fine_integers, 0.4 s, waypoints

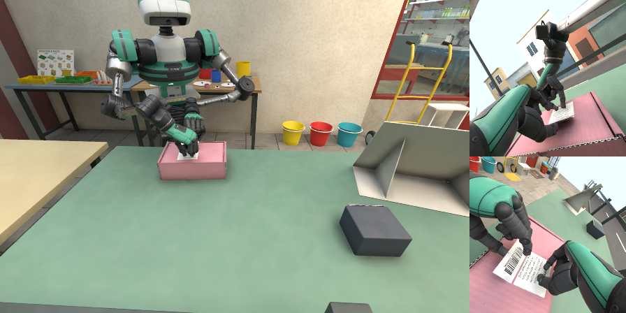R 581 -94 873, -7 1 -100, 44 90 -2, 5, tips 21 31 124, 17 58 124, 6 44 74, -10 40 66, -21 39 59. L 507 -64 894, 64 -26 -72, -73 11 -68, 17, tips 15 -22 125, 15 -66 126, 6 -42 72, -10 -40 65, -21 -39 58. Base. Camera 1273 -258 1297, -75 39 -53, 46 89 1
58081,-9358,87275,-6872,-29951,7,457,2062,3108,12376,1652,5751,12409,639,4378,7418,-968,4043,6597,-2128,3917,5939,50694,-6443,89374,-16488,20437,-9206,1723,1535,-2166,12467,1548,-6581,12562,649,-4196,7223,-973,-4044,6502,-2122,-3939,5810,0,0,0

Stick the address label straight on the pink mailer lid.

58162,-9654,86357,-6844,-29970,150,1464,1024,2609,12484,1437,6782,12626,634,4375,7423,-970,4046,6613,-2079,3940,5911,48634,-5424,90051,-16511,20523,-9158,1455,1327,-2460,12378,1515,-6627,12537,652,-4367,7407,-976,-4048,6552,-2138,-3974,5784,-14,-9,3
